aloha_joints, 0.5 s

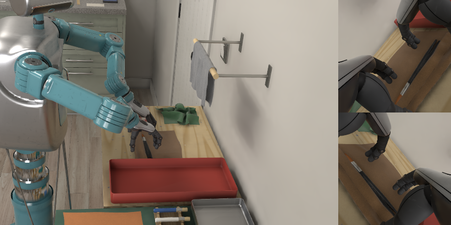R joints 87 37 -113 119 25 -63 90, 451 -102 45, 4 1 -100, 96 27 4, 79, tips 15 0 125, 21 94 126, 4 94 126. L joints 77 24 -101 113 26 -75 88, 445 24 46, 3 -1 -100, -97 24 -4, 70, tips 15 -4 124, 21 -89 125, 4 -89 125. Torso joints 320. Base. Camera 262 -1662 1019, 15 87 -46, 99 -14 8
[1.341, 0.425, -1.769, 1.977, 0.448, -1.312, 1.537, 0.73, 0.015, -0.004, 0.124, 0.021, -0.089, 0.125, 0.004, -0.089, 0.125, 1.517, 0.648, -1.977, 2.085, 0.439, -1.105, 1.578, 0.83, 0.015, 0.000, 0.125, 0.021, 0.094, 0.126, 0.004, 0.094, 0.126, 0.320, 0.000, 0.000, 0.000]

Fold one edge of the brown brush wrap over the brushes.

[1.348, 0.420, -1.759, 1.968, 0.497, -1.319, 1.523, 0.73, 0.015, -0.004, 0.124, 0.021, -0.090, 0.125, 0.004, -0.089, 0.125, 1.530, 0.642, -1.970, 2.074, 0.501, -1.109, 1.560, 0.83, 0.015, 0.000, 0.125, 0.021, 0.094, 0.126, 0.004, 0.093, 0.126, 0.320, 0.000, 0.000, 0.000]
